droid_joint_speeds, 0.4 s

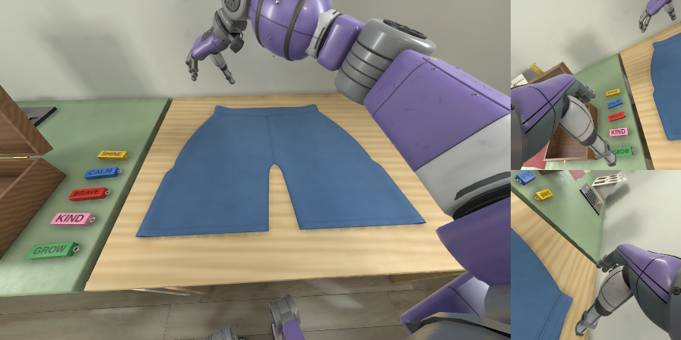R joints 124 26 -76 57 89 -57 -38, 741 -110 139, 32 -12 -94, 49 87 6, 96, tips 15 -12 123, 21 106 124, 4 106 125, -13 107 122. L joints 144 75 -66 129 91 -98 53, 420 260 270, 0 0 -100, -100 1 0, 96, tips 15 12 123, 21 -106 124, 4 -106 125, -13 -107 122. Torso joints 303. Base. Head -22 52. Camera 188 -28 377, 57 -23 -79, -37 -93 0

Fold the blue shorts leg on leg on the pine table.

[-0.05, -0.03, 0.02, -0.07, 0.02, 0.01, -0.08, 0.27, 0.001, 0.040, 0.002, 0.000, -0.041, 0.002, 0.000, -0.042, 0.000, 0.000, -0.043, 0.000, -0.19, 0.09, 0.02, 0.04, 0.13, 0.37, -0.53, 0.28, 0.000, -0.040, 0.002, 0.000, 0.042, 0.002, 0.000, 0.042, 0.000, 0.000, 0.043, 0.000, 0.000, 0.000, 0.000, 0.000, 0.00, 0.00]
